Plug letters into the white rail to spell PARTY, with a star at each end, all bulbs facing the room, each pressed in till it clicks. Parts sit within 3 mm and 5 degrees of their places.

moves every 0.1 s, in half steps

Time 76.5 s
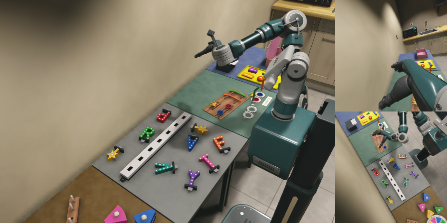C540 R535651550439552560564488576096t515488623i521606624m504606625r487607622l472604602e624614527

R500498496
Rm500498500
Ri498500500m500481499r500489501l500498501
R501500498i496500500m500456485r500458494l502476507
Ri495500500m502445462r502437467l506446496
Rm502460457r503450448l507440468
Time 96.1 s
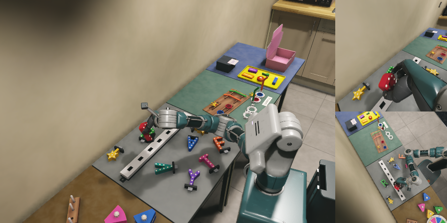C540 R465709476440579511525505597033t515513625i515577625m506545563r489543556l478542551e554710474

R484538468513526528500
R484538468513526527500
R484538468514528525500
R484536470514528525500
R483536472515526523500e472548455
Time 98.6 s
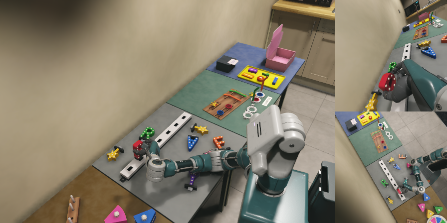C540 R458729465428542555561502579033t514513625i515577625m506545563r489543556l478542551e547738449

R499500502500500500500
hold
hold
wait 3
R497504501
Re505492498
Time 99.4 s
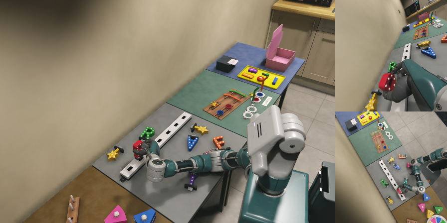C540 R458729465428542555561502579033t514513625i515577625m506545563r489543556l478542551e547738449

Re508484495
Re513476494
Re513472494
Re513470494
R503500497e514468492
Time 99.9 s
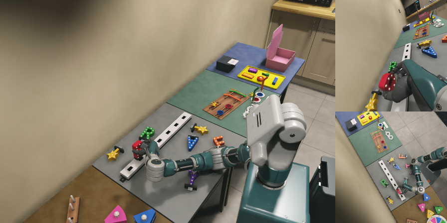C540 R457729466428542555561502579033t514513625i515577625m506545563r489543556l478542551e549732448

Re514466492
R501500498e512466492
Re509468493
Re507472494
R501498498e507476494
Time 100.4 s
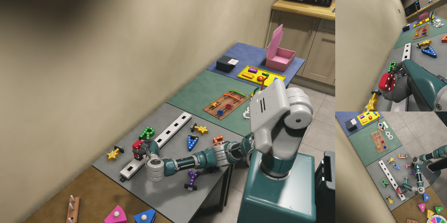C540 R457730466428542555561502579033t514513625i515577625m506545563r489543556l478542551e552724446

Re504482495
hold
hold
hold
hold
hold
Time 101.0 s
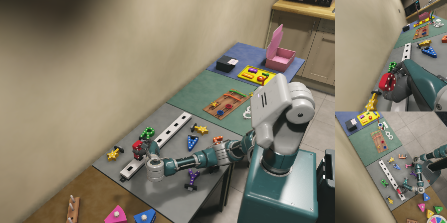C540 R457730466428542555561502579033t514513625i515577625m506545563r489543556l478542551e553722445

R502496494
R503496493498500499500e504506489
R503500493e507510481
R501506496e507512481
R501512498e506512483
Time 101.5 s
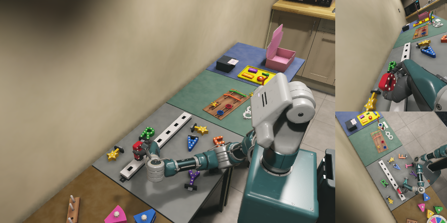C540 R458730465428543554561503579033t514513625i515577625m506545563r489543556l478542551e553723442

R501514498e507514481
R501514496e507512481
R501514496e506512483
Re504506491
R501504498
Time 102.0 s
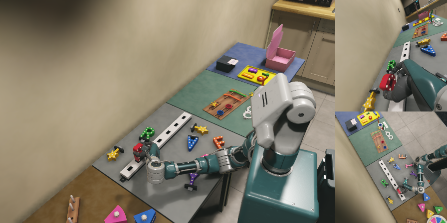C540 R458733465428543554561503579032t514514625i515577625m506545563r489543556l478542551e555726438

hold
Rt502512498
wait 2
Rt501506500i500494500
Rt499500500i500500501e504506491
Rt500499500i500501500
Rt500499500i500502499
Rt500498500i500502499
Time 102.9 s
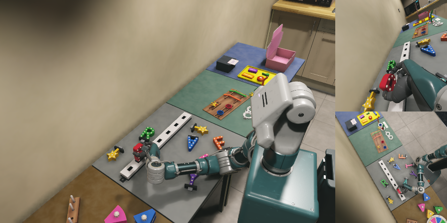C540 R458733465428543554561502579035t515512624i516579625m506545563r489543556l478542551e555727437

Rt500497500i500503500
Rt500493500i500510500m500499504r500498504l500499503
Rt500495500i499508500m500499507r500499504
Rm500499507r500498507l501498506
Ri500501500m500500506r500500504l500499503
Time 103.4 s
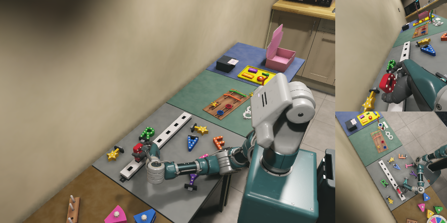C540 R458733465428543554561503579045t515506624i515588625m506543569r490541560l478541554e555727437

Rm500500504r500500503l500500503e503504493
R501498496m500500503r500500502l500500502
R505498493r500500502e506510483
R510498491e510512480
R517498485t500501500r500500501l501500501e516516474
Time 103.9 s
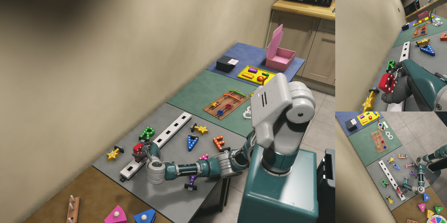C540 R459733465428543554561503579045t515505624i515588625m506543574r490541564l478540558e556729434

R526496478r500499501e523518468
R529486481500496500500e529518468
R525468497497488497500r500499501l500499501e532510489
R517456517494478493500t500499500i500501500
R511454532493470491500
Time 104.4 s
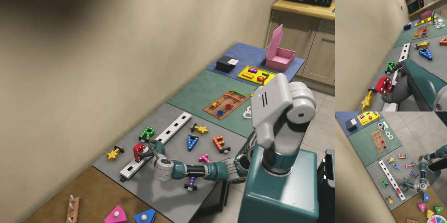C540 R464728463425546547555504584045t515506624i515588625m506543574r490540566l478539559e563731430

R510456540492466488500
R509458544491464486500t500499500l501500500
R506458545491462484500
R504460545493462484500e533456577
R504464545495462485500e533450577
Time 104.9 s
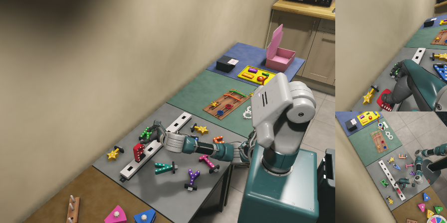C540 R465718474421558518527506596046t515505624i515589625m506543574r490540566l479539560e572724447

R502472546495464485500e533446571
R501478548495462485500
R499486547498462484500
R499496547499462485500
R499504547499462485500
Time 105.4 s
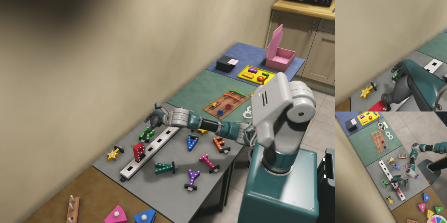C540 R465714485428568491494507600046t515505624i515589625m506543574r490540566l479539560e579710463

R498506549501462485500
R498506549501462485500
R497510548504462484500
R497514546505462487500
R496520544507462488500
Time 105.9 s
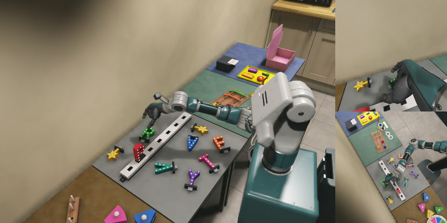C540 R464717497444577470462508592046t515505624i515589625m506543574r490540566l479539560e581697472

R497526542509462488500
R498534538510462491500
R498542533510462491500
R499546532511462494500
R497546531513460494500
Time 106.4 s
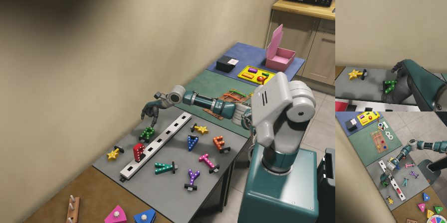C540 R464727507462583460434506575046t515505624i515589625m506543574r490540566l479539560e575694475

R499548532513462494500
R499546532512462496500
R501544526512466496500
R500538522511470498500
R501534515509476499500
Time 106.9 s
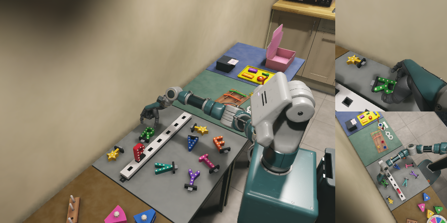C540 R464739514477588459415502552046t515505624i515589625m506543574r490540566l479539560e562694473

R500532511506482500500
R500524506504488500500
hold
hold
hold
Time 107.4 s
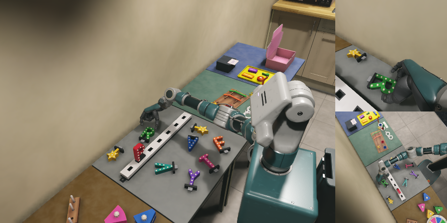C540 R464744516481589459410501543046t515505624i515589625m506543574r490540566l479539560e556694472

hold
hold
R503510497
R505522498
R505530498503502499500
